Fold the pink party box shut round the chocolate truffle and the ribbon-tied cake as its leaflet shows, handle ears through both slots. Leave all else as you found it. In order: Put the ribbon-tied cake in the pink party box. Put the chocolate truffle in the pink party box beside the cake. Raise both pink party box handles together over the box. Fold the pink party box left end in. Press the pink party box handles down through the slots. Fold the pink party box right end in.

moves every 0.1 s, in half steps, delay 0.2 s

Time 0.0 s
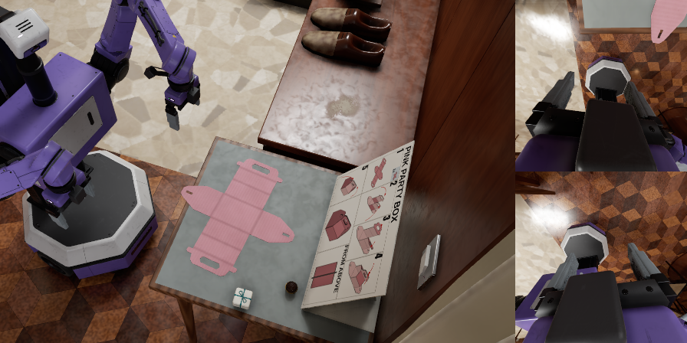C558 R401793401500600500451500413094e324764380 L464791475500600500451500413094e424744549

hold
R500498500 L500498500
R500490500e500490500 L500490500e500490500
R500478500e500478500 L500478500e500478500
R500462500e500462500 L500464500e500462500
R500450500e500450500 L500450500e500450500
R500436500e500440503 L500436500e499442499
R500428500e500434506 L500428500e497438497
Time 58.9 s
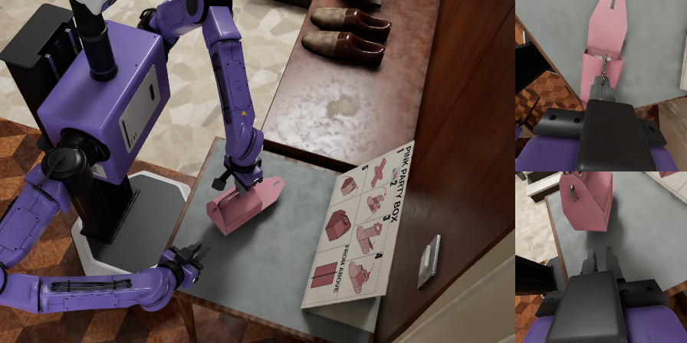C558 R481810382548555568582500442020e373759340 L505792416501600500558500419003e482704490

R489540483 L501488501500638500500e557534528
R492536486 L501492501500640500500e556538526
R494530491 L501496501500640500500e555542522
R499524496499498501500 L500498500500640500500
R500518500 L500498500500640500500
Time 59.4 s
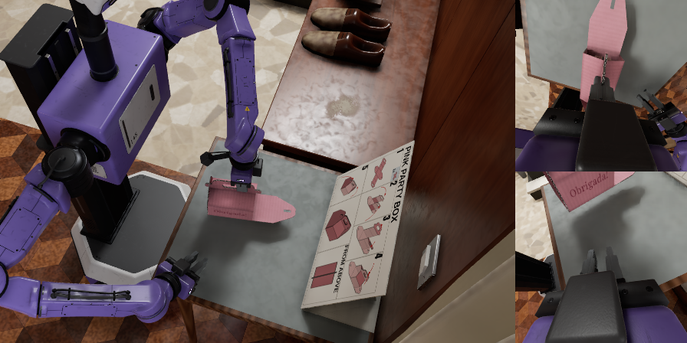C558 R479818378548554569582500443020e373759340 L505790416501600500478500402003e492708495

R501512501 L500498500500640500500e546552514
R501510504500500500500 L500500500500640500500
R503508506 L500500500500638500500
R506506509 L500500500500636500500e538556508
R507504510 L500500500500630500500
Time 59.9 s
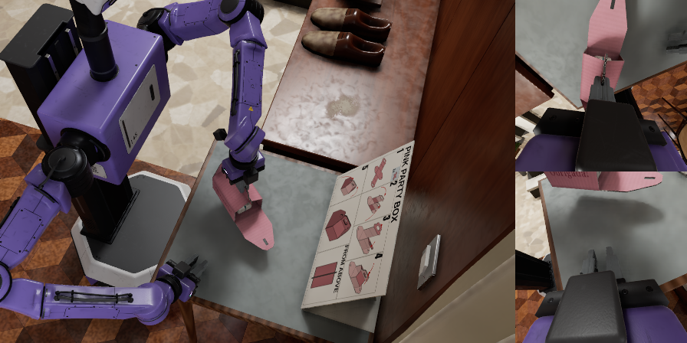C558 R479821378547555569583500444020e375759340 L505789416500600499410500457003e501717499

R510504516 L500500500500620500500
R514504520 L501500501500606500500e524546502
R519502531 L501500501500588500500
R526502539 L500500500500568500500
R529500544 L500502500500544500500
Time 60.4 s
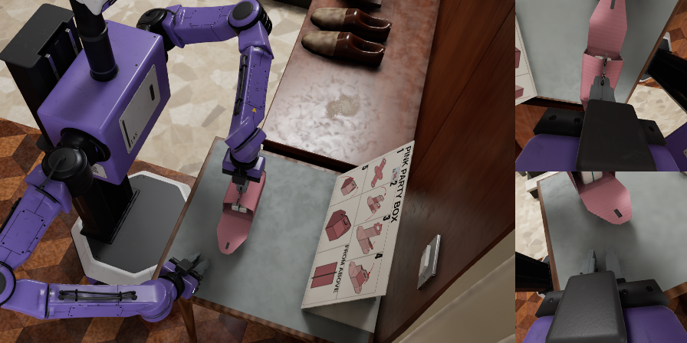C558 R480822380547555569583500444020e377759339 L505789416500600499406500535003e507726500

R530500543 L500506500
R523498536 L500514500
R517498526 L499524501
R511496517 L499536501
R508494511 L500544500
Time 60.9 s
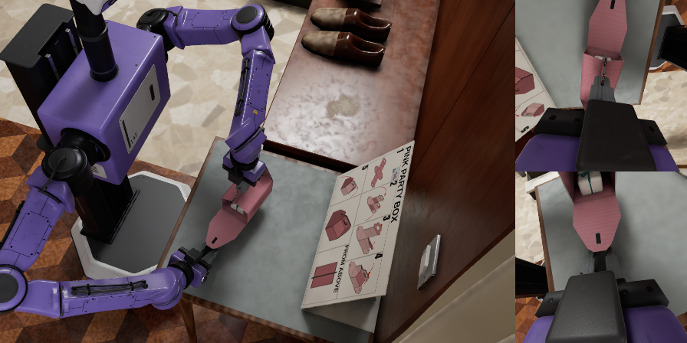C558 R485822388547555569583500444020e383760337 L505791416500600499417500556003e509730500

R507488510 L500546500e510530496
R506482509 L500544500e509528497
R508474511 L500540500
R508466514 L500532500
R514460520 L499524501
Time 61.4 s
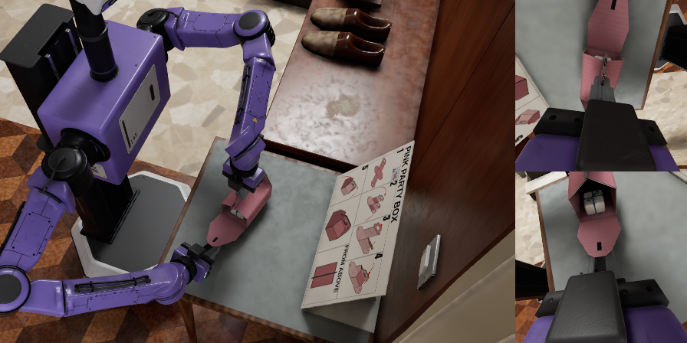C558 R487820390547555569583500444020e384760336 L505799416499600499417500557003e510734500

R519454529
R525452537
R530454543
R532458547
R533466549
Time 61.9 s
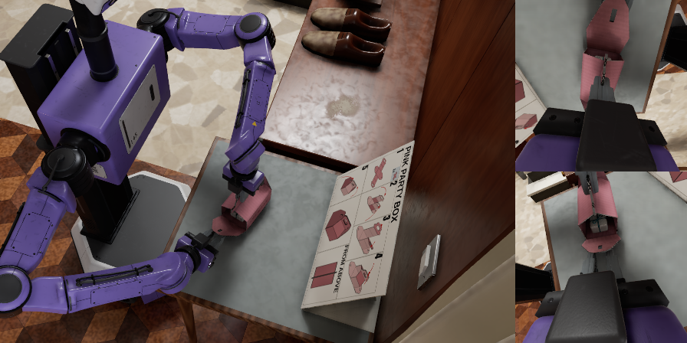C558 R490813394547555569583500444020e386759336 L505802416500600499417500556003e511736500

R532474547
R530482543
R526490539
R522494534
R517496526
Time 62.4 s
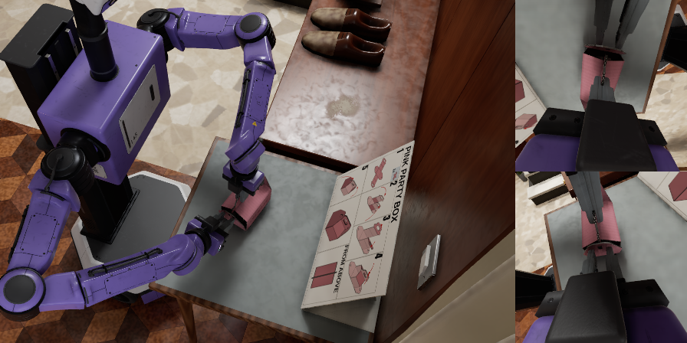C558 R496807403547555569583500444020e393758334 L505802416499600499417500556003e511737500

R512498519
R508498511
hold
hold
hold
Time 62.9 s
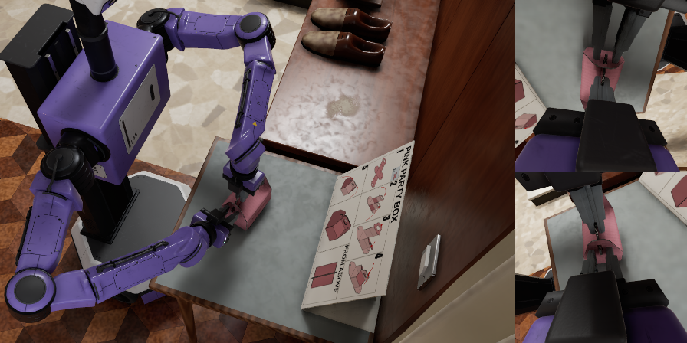C558 R498807407547555569583500444020e399758334 L505802416499600499417500556003e511737500

hold
R496498493 L499502499500500500527
R488496481 L499500499500500500537
R474494464 L500496500
R464490451 L500490500
R461482446497500503500 L500476500
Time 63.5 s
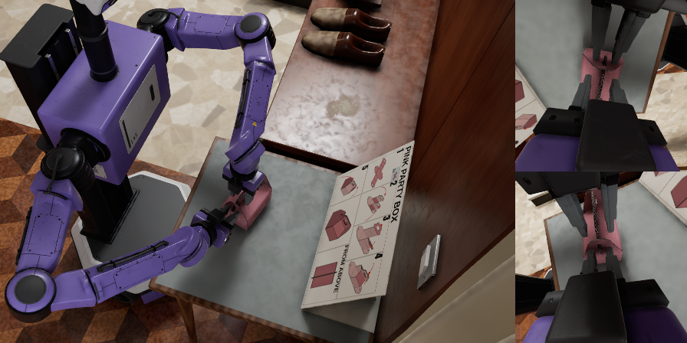C558 R498806406547555569583500444020e398758334 L505802416499600499417500556040e511737500

R460474444493500504500 L500460500
R461462443489500508500 L500438500
R461450443483500511500 L500422500e489464503
R461442443479500515500 L500408500e486460503
R463440447477500517500 L500406500e484460501
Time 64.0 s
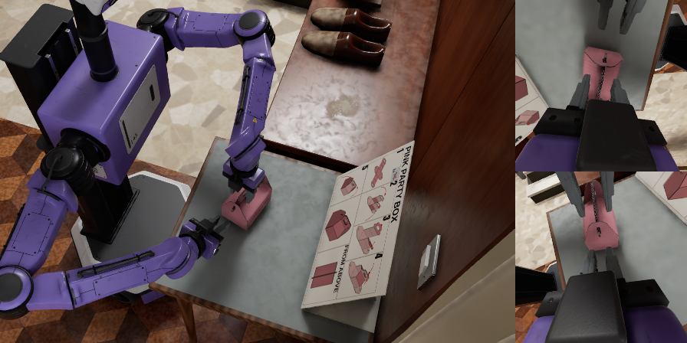C558 R492803397547557567582500443020e387758335 L505797416500600499417500556040e510734500

R471450456480500514500 L500418500e484464501
R478460466483500511500 L500436500
L500460500
R493486490
hold
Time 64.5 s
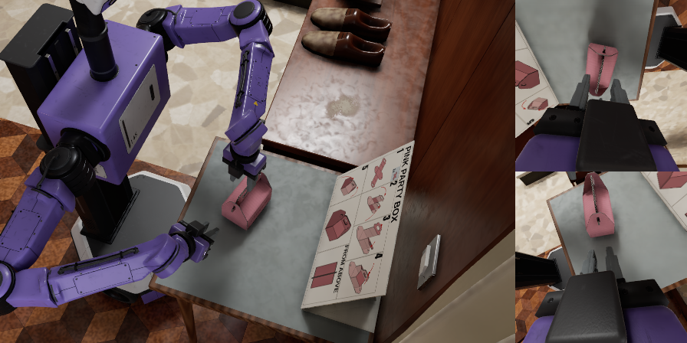C558 R485793388541569560582500443020e380758337 L505782416500600499417500556040e508727501

hold
hold
hold
hold
hold
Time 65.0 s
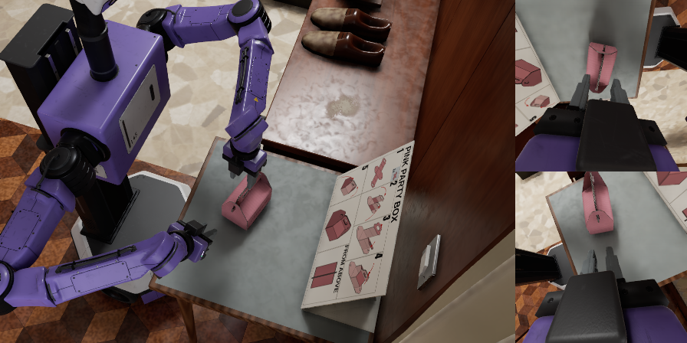C558 R484791386540571558582499443020e380758337 L505779416500600499417500556040e507725500

hold
hold
hold
hold
hold
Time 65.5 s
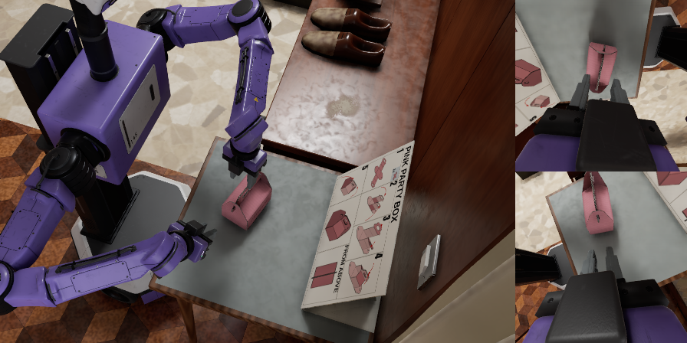C558 R484791386540571558582499443020e380758337 L505779416500600499417500556040e507725500

done
